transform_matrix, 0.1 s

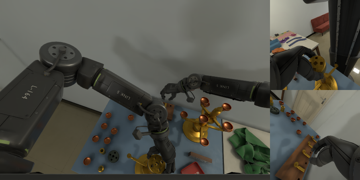R 504 -181 182, 0 0 -100, 34 94 0, 18, tips 13 24 104, 20 54 105, 5 54 105, -9 34 56, -18 33 50. L 174 -76 283, -31 29 -90, 67 74 0, 53, tips 12 -8 104, 20 -73 106, 5 -74 105, -8 -36 47, -18 -35 43. Base. Head 0 54. Camera 128 -2 790, 58 0 -81, 0 -100 0
right matrix: -0.939 0.344 -0.001 0.504 0.344 0.939 -0.001 -0.181 0.001 -0.002 -1.000 0.182; gripper: 0.018; thumb: 0.013 0.024 0.104; index: 0.020 0.054 0.105; middle: 0.005 0.054 0.105; ring: -0.009 0.034 0.056; little: -0.018 0.033 0.050
left matrix: -0.670 0.672 -0.314 0.174 0.608 0.741 0.287 -0.076 0.426 0.001 -0.905 0.283; gripper: 0.053; thumb: 0.012 -0.008 0.104; index: 0.020 -0.073 0.106; middle: 0.005 -0.074 0.105; ring: -0.008 -0.036 0.047; little: -0.018 -0.035 0.043
base: 0.000 0.000 0.000
head: 0.001 0.950

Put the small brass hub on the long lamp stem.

right matrix: -0.939 0.344 -0.001 0.504 0.344 0.939 -0.002 -0.181 0.001 -0.003 -1.000 0.182; thumb: 0.013 0.024 0.105; index: 0.020 0.055 0.105; middle: 0.005 0.055 0.105; little: -0.018 0.033 0.049
left matrix: -0.683 0.666 -0.302 0.173 0.609 0.746 0.269 -0.075 0.405 0.000 -0.915 0.284; gripper: 0.038; thumb: 0.015 -0.042 0.096; index: 0.018 -0.055 0.104; middle: 0.005 -0.056 0.102; ring: -0.009 -0.036 0.046; little: -0.018 -0.036 0.043
head: 0.003 0.949
